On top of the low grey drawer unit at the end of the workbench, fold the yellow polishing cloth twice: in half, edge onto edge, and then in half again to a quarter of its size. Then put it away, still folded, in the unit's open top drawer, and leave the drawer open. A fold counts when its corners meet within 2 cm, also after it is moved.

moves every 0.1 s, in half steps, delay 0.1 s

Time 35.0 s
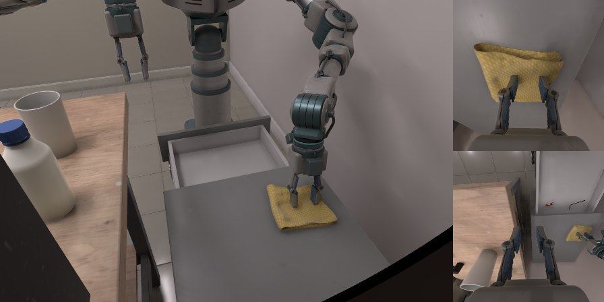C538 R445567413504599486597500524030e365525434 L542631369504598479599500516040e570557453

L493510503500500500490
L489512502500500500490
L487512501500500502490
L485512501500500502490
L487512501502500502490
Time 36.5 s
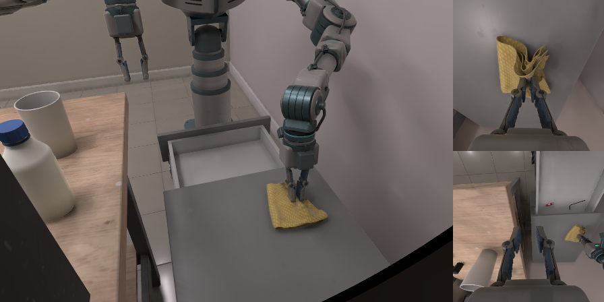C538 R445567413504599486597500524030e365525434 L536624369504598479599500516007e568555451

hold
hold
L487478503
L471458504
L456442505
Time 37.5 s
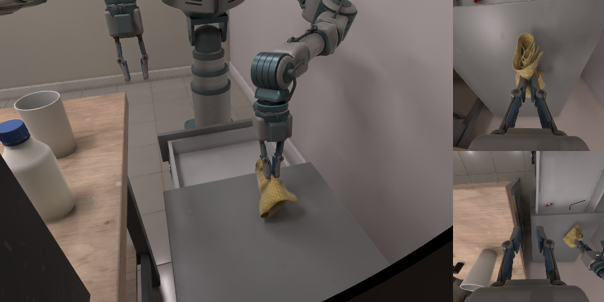C538 R445567413504599486597500524030e365525434 L519608372503598480599500516007e565549448

L421496573514494503500
L424496576514494503500
L427498580515494505500
L435496584515494505500
L442496590514496503500e485514501
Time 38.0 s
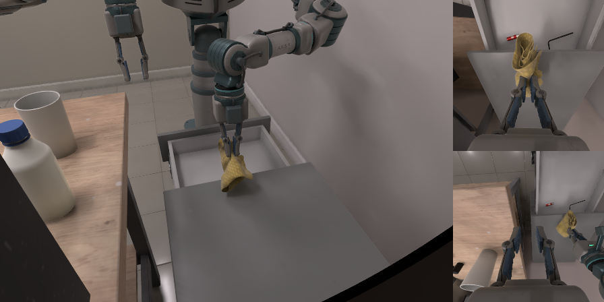C538 R445567413504599486597500524030e366525434 L498607392502600491598500522007e560551447

L447500591510496502500e489514502
L461512586506498501500
L474530580
L481546569
L485560560
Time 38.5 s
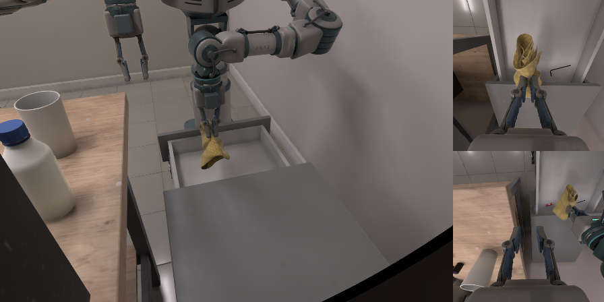C538 R445567413504599486597500524030e366525434 L485611415500600498597500524007e559557449

L488570553
L491572543
L499572531e494532517
L508570518e499526516
L520562511e508526518
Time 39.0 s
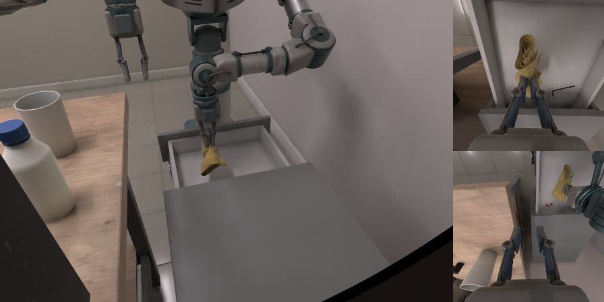C538 R445567413504599486597500524030e366525434 L483630428500600498597500524007e558568455

L530554511500500500500e519524518
L544540514e531516519
L556530516e542510523
L560522517e548504525
L560520517e546502522
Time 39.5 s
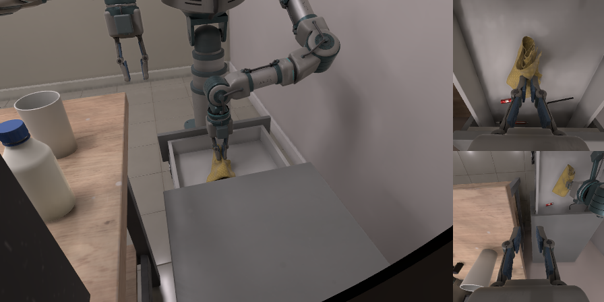C538 R445567413504599486597500524030e366525434 L492644431500600498597500524007e566573460

L554518516
L546518514
L534518512
L527522508
L515526505
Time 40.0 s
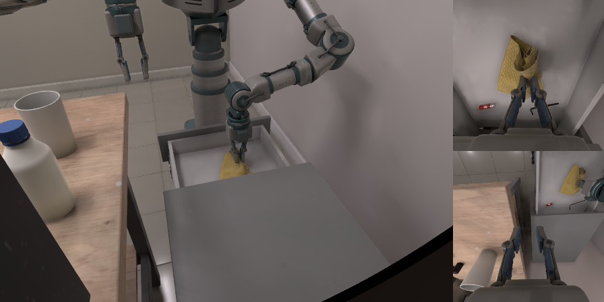C538 R445567413504599486597500524030e366525434 L505650434500600498597500524007e577574466

L504528501
L494526501
L492522500
L496512499
hold
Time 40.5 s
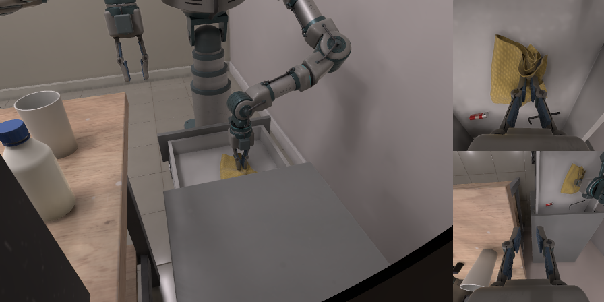C538 R445567413504599486597500524030e365525434 L506658434500600499597500524007e575577468

L500502502
hold
L500500502
L498488502501498496500
L496472501502498490500
L496466501503500488500e483482476
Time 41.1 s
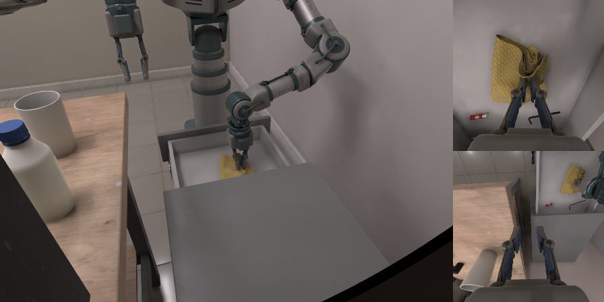C538 R445567413504599486597500524030e365525434 L506656434502600499597498525007e574577468

L499468504503500486500
L501472504503500484500
L503474503505500485500
L503478503505500487500
L506482501503500486500
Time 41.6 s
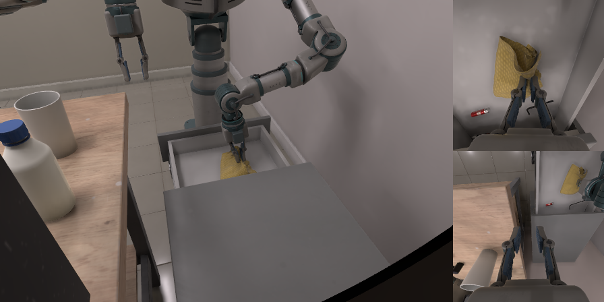C538 R445567413504599486597500524030e365525434 L506649435516599502596484524007e570573462

L507488504503500486500
L507492504505500489500
L505494503504500493500
L503496503
hold
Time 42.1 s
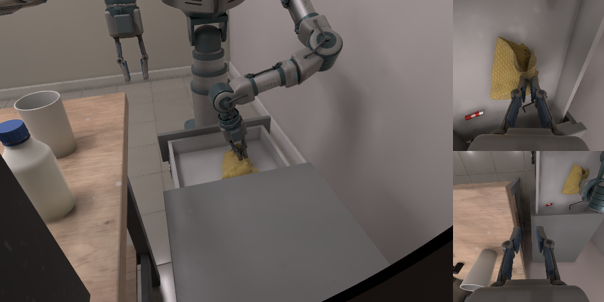C538 R445567413504599486597500524030e366525434 L507647435525597505594474524007e566572460

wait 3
L500498502
hold
hold
L502486500
L504474499
L507468497
L504466499
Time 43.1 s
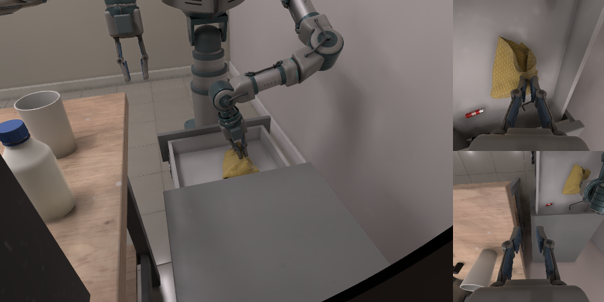C538 R445567413504599486597500524030e366525434 L508645435525597505594474524007e567571459

L504468499
L504474499
L504484499
hold
hold
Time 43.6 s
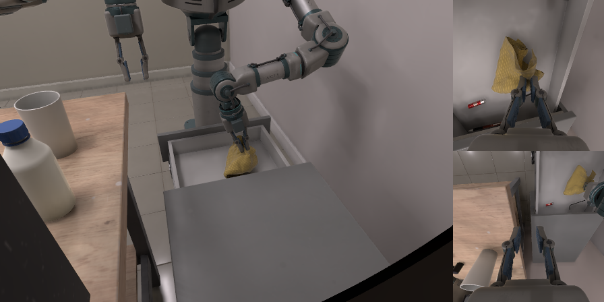C538 R445567413504599486597500524030e366525434 L509638434525597505594474524007e569568458

hold
L504478501497500503500e513486497
L510460500494500507500e527476500
L513448499494500511500
L511442496494500511500
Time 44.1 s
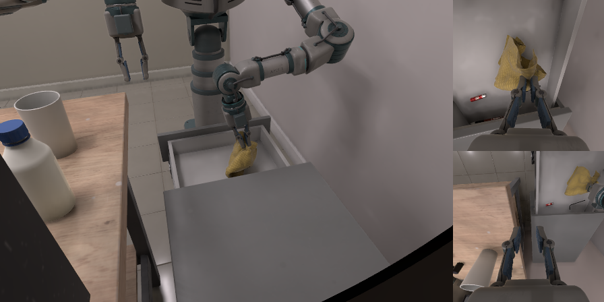C538 R445567413504599486597500524030e366525434 L510633434522598503594478525007e572566458

L510442494494502511500
L508442493494502509500
L506440493494500509500
L504438493494500507500
L502436490492500507500
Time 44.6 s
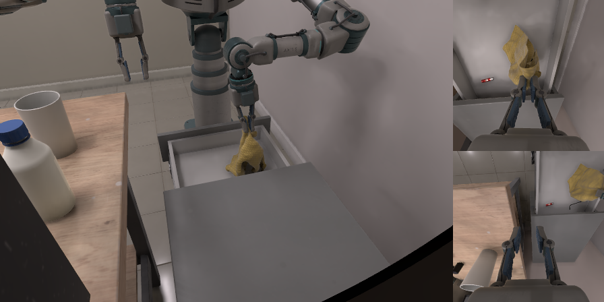C538 R445567413504599486597500524030e366525434 L512617431512599496596489525007e581559460

L498434489493500505500e510466490
L495434487493500505500
L489434485493502505500
L485436484493502505500
L483436484493500505500
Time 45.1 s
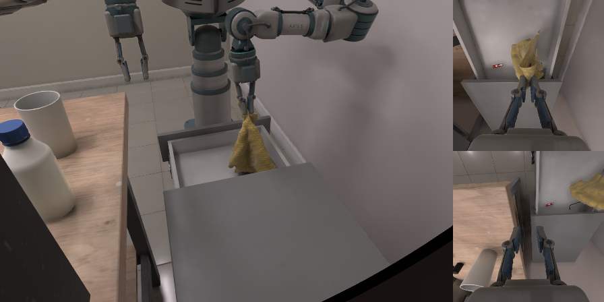C538 R445567413504599486597500524030e365525434 L510599427507599490597496525007e583551457

L479438483493500503500
L476438480491500502500
L474440480492502500500e478456477
L473444482494502501500e478438477
L477452485494500501500e480448481
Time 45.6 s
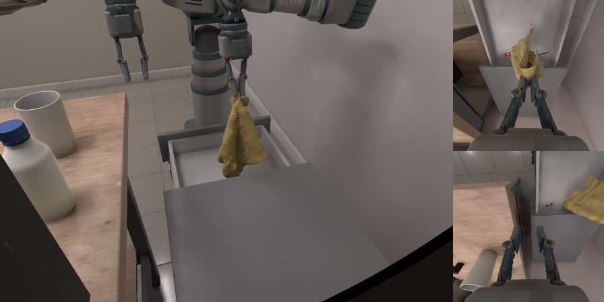C538 R445567413504599486597500524030e365525434 L503583422505598483597499524007e578542452

L480462487
L489480494498500500500
L498492500
hold
hold
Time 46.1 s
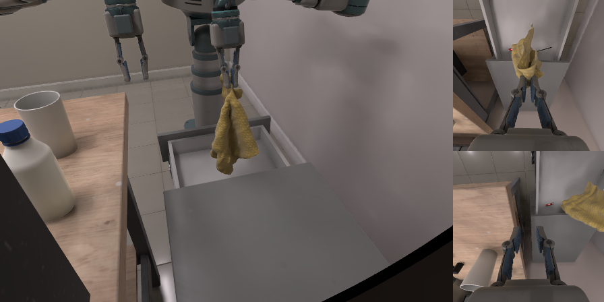C538 R445567413504599486597500524030e366525434 L500577419505598480597500524007e574534449

hold
hold
hold
hold
hold
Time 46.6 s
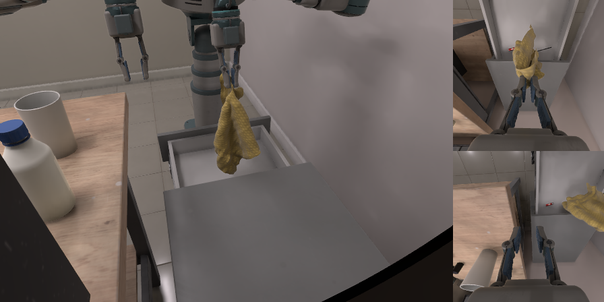C538 R445567413504599486597500524030e366525434 L500577419505598480597500524007e574534449

hold
hold
hold
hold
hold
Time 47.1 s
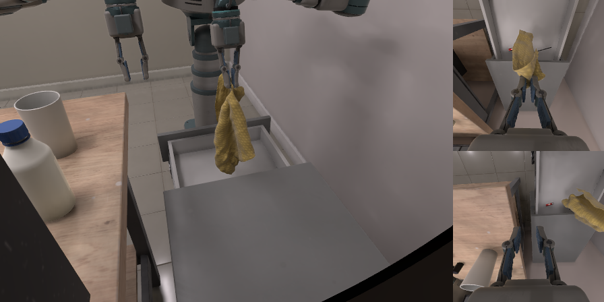C538 R445567413504599486597500524030e366525434 L500577419505598480597500524007e574534449

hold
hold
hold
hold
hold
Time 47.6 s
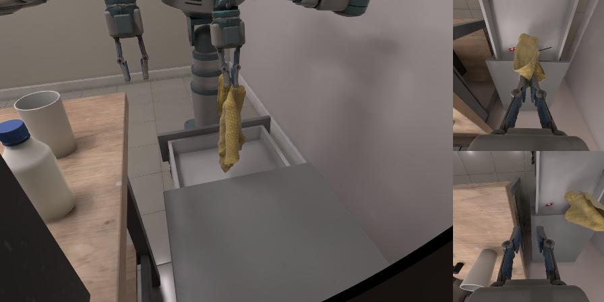C538 R445567413504599486597500524030e366525434 L500577419505598480597500524007e574534449

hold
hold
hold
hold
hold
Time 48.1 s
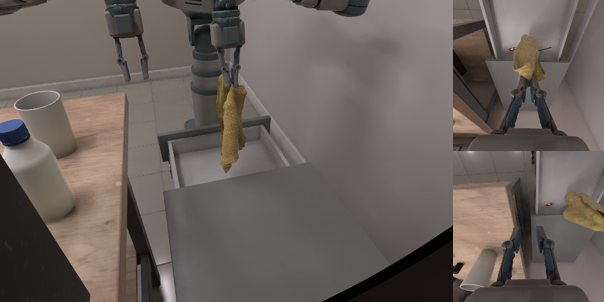C538 R445567413504599486597500524030e366525434 L500577419505598480597500524007e574534449

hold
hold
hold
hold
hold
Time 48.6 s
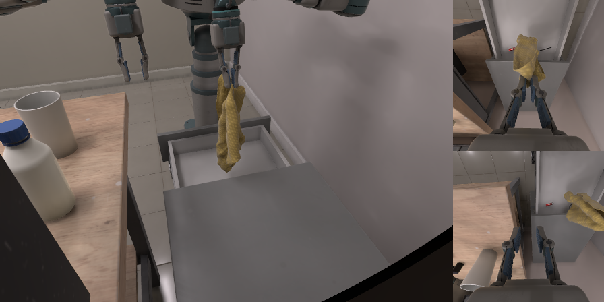C538 R445567413504599486597500524030e366525434 L500577419505598480597500524007e574534449

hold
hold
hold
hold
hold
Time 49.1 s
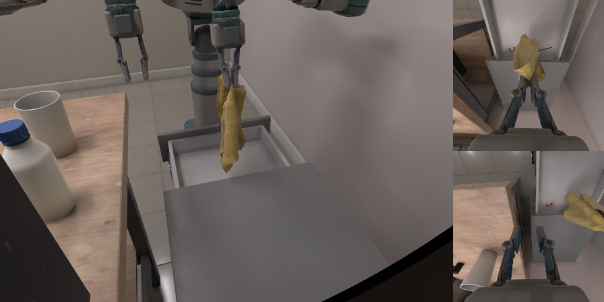C538 R445567413504599486597500524030e366525434 L500577419505598480597500524007e574534449

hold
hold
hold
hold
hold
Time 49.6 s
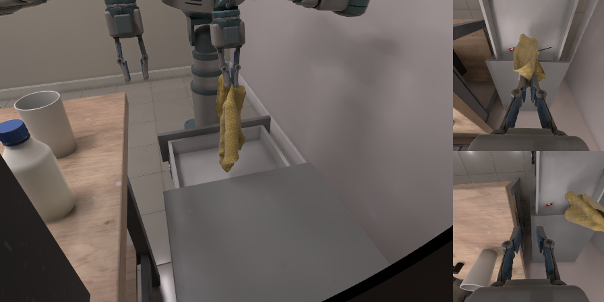C538 R445567413504599486597500524030e366525434 L500577419505598480597500524007e574534449

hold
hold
L498490481496500499500
L497482456494500499500
L494476433492500498500
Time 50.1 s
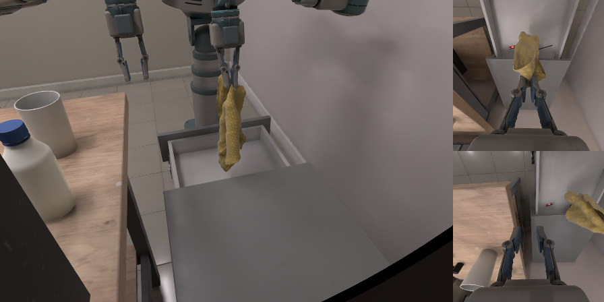C538 R445567413504599486597500524030e366525434 L499576416506598479597500524007e574533449

L493476419492500500500
L495482409490500500500
L496488407490500498500
L498494407490500498500e460486487
L502498408490500498500e456488486
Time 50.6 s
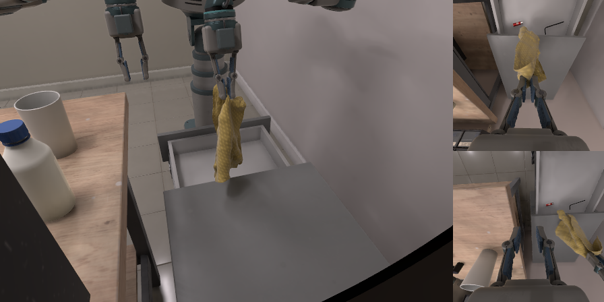C538 R445567413504599486597500524030e366525434 L497572392507596472597500525007e565530445

L505506413490500498500e457498489
L506514415492500500500e452506487
L508520418492500500500e447508488
L507526422492500498500
L507538432492500498500
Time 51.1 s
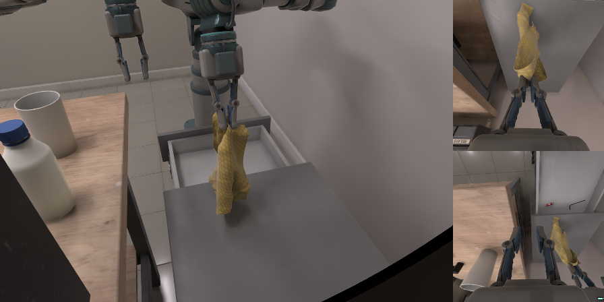C538 R445567413504599486597500524030e366525434 L498576368509594467597500525007e553529442

L507550448
L518556475
L527556500
R503496503 L534554514
L539552517500500502500
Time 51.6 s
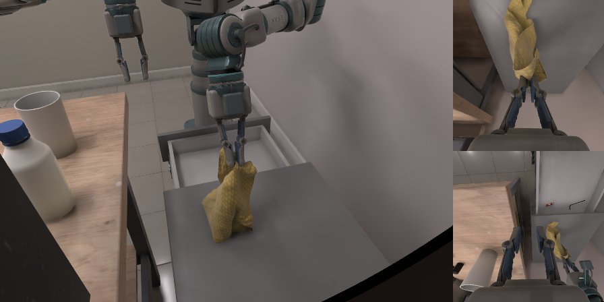C538 R445567413504599486597500524030e366525434 L502591359509593465597500525007e546535442

L541548517502500502500
L543546518504500501500e527522508
L541546517
L541544517502500500500
L544542524504500501500
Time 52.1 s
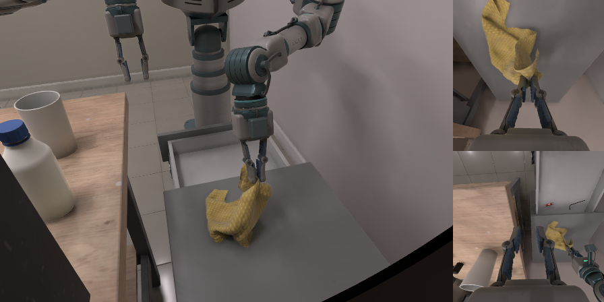C538 R445567413504599486597500524030e366525434 L513605362509594466597500525007e556543445

L543540528506500501500
L542538534506500501500
L541536538506500501500
L541534538506500501500
L539534535505500503500e533514517
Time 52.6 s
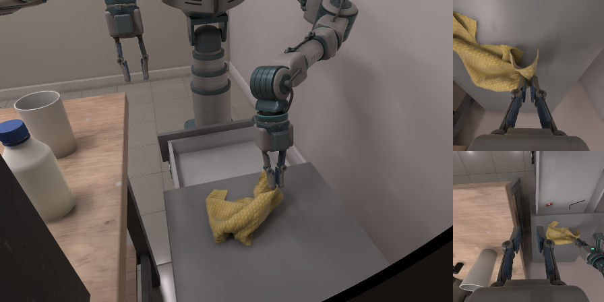C538 R445567413504599486597500524030e366525434 L525616370508595471597500525007e567550449

L534530532
L529528529502500500500
L525526526
L525524524502500500500
L524522524
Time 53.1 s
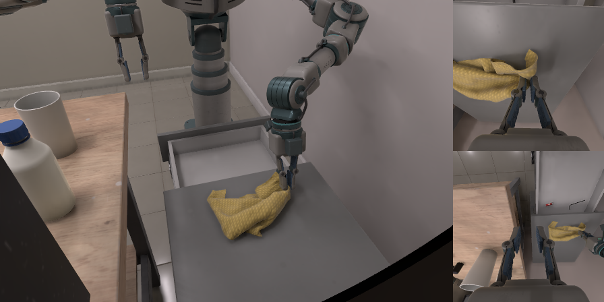C538 R445567413504599486597500524030e366525434 L532625377507596473597500525007e577553455

L522520521502500500513
L521512517
L522504511500500500525
L519498508
L517494506
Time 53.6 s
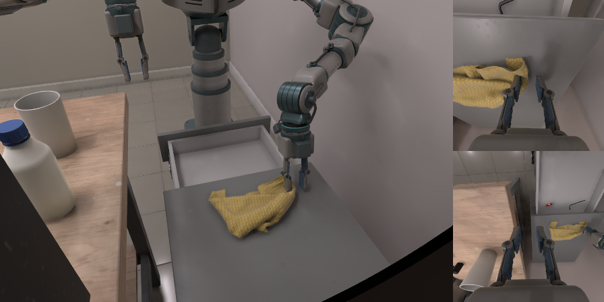C538 R445567413504599486597500524030e366525434 L539630382506597475597500525034e582556458

L509482506
L503466507
L500456508
L499454512e511474498
L499454524
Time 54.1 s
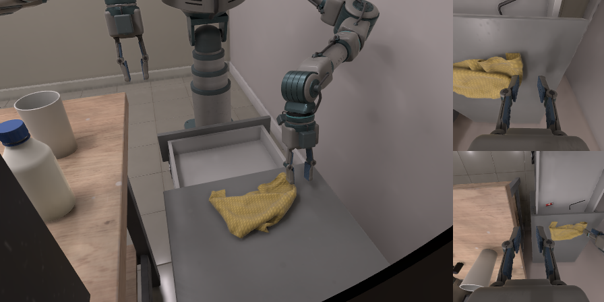C538 R445567413504599486597500524030e365525434 L541623383506596474597500525035e585553460

L499456534498500500500
L499462543496500499500
L500468545494500499500
L501476541495500497500
L501484533
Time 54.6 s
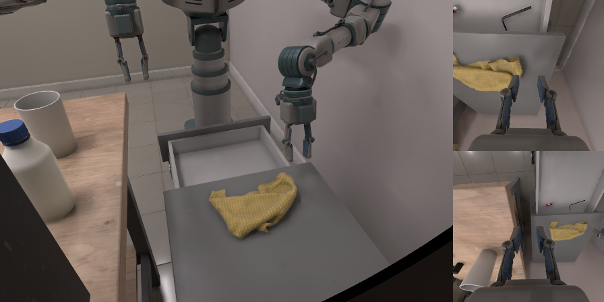C538 R445567413504599486597500524030e365525434 L540613393507595471597500525035e593548464

L500490518
L500496508500500500500
hold
L500498502
hold
hold
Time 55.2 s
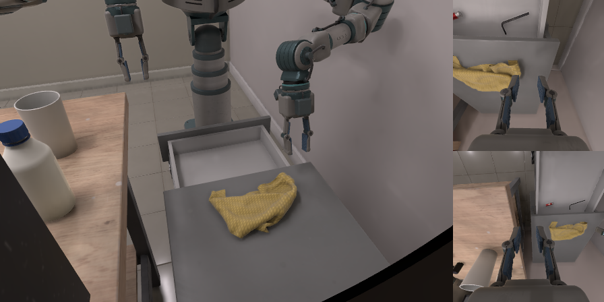C538 R445567413504599486597500524030e365525434 L540612396508595470597500525035e596548466

R513512495 L500498502
R527528488496500499500 L498500502500500500505
R542544476494500499500 L494504499498500500500
R552556470492500498500 L492506500
R558564468492500498500 L492506500
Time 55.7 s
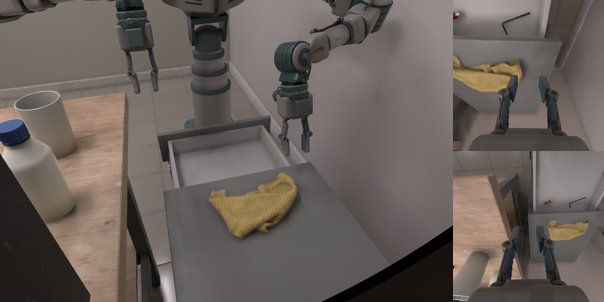C538 R450574410504599484597500524030e370528430 L539613396508595470597500525040e595548466

R561566466490500498505 L492504500
R561566466490500498500 L490504500498500500500
R561566466491500496507e556534469 L492506500
R561566466491500496500e555534473 L492506500
R561566464490500498500e558538476 L491506502498500500500
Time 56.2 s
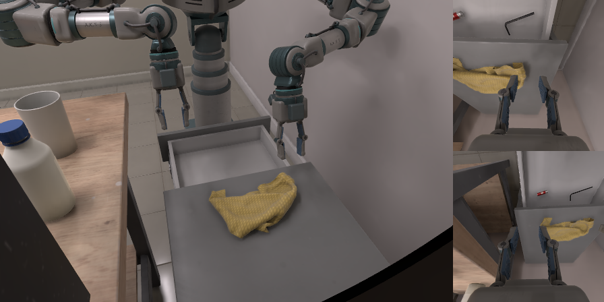C538 R468595399506597477597500524040e384537420 L537615396508595469597500525040e593550464

R561566466490500498500e560540480 L489504502
R560566468491498496500e559540484 L489506502
R558564468491498496500 L492506500498500502500
R552560468490500498500 L492504500
R540544476 L494500501498500500500
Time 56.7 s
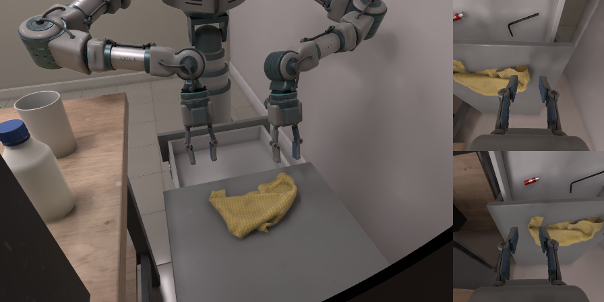C538 R484614389508595470597500525040e400547415 L534617395508594467597500525040e591552463

R528526486495500497500 L496500501
R513512495
hold
R500496500
hold
R502496502
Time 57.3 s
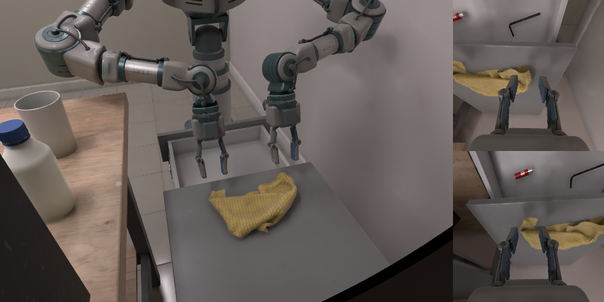C538 R489620386509594467597500525040e406552414 L533618395508594467597500525040e590552463

R509498504496496499500 L500496500499504504500
R521500505490490498491 L498496498498508508506
R536504506485484495500 L499498496498510510500e508498508
R546508504481480492484 L500502492497512512500
R554514497479478491500 L499504487495514515500
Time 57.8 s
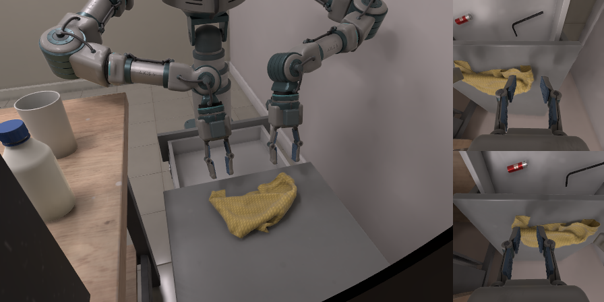C538 R495621386515590460594499533028e408553414 L533618394501594466598506519046e592552464

R557520490479478491500 L499508485495514515500
R555522483483484494500e539518498 L504512482497512512500
R548522478489490495500e544512497 L504516482498508508500
R536516477 L503518486
R520510482 L502520490
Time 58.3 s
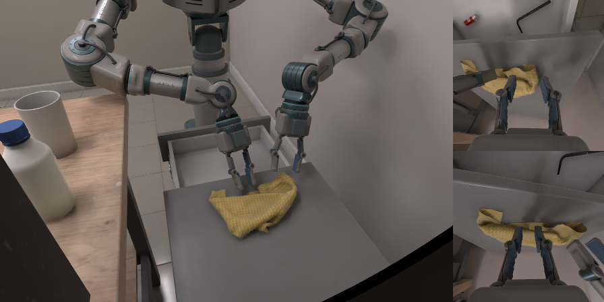C538 R508627382526583451588500547023e417558414 L533622390488593464598516508046e594554467

R511508486 L501522494
R506508489 L500520498
R503508495 L500518500
R500508498 L498514502
hold
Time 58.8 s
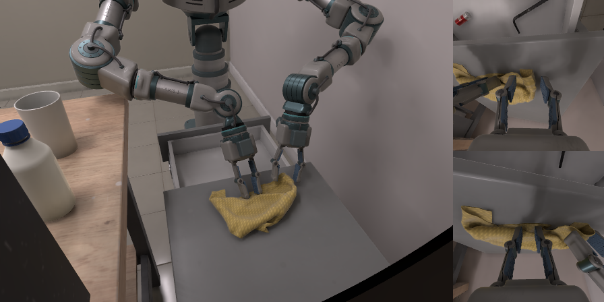C538 R512631378526583451588500547023e422560414 L533629388487593464598517508046e592558467

R498502502 L500498502
R498502502500500500490 L500498502500500500486
R498502502500500500490
L500496502
hold
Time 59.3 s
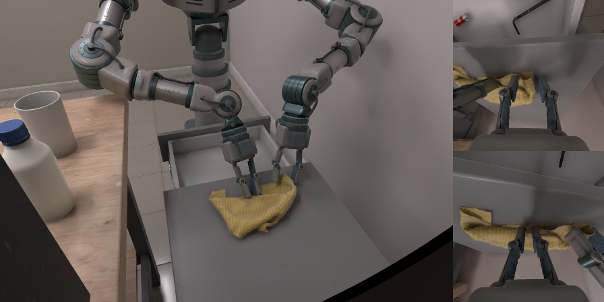C538 R512631378527583450588500547013e422560415 L533629388487592464598517508033e591558467

hold
L500496500
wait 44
R498502502500500502493 L500498502500500500484
R498502502500500502493
L500496502
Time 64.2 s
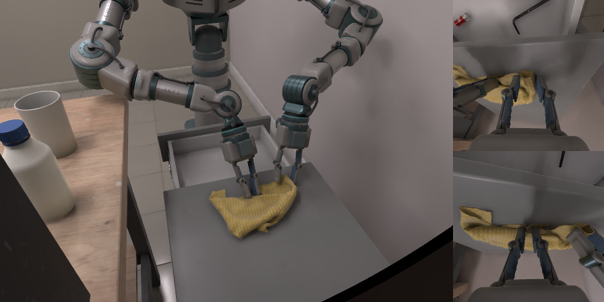C538 R512631378527583450588500547009e422560415 L533629388487592464598517508032e591558467

R498500502502500500505
hold
hold
R500502502500500500500
hold
hold
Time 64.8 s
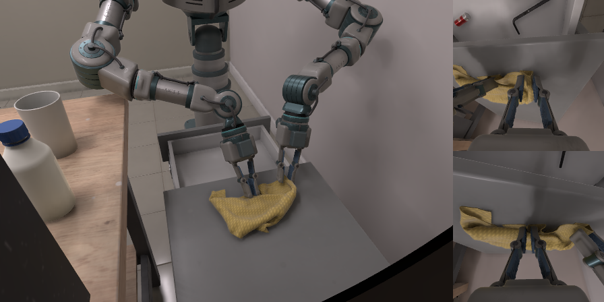C538 R512631378527583451588500547007e422560415 L533629388487592464598517508016e591558467

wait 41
R498502502500500500495 L500498500500500500492
L500498500500500500492
L498498502500500500493
hold
L500498502
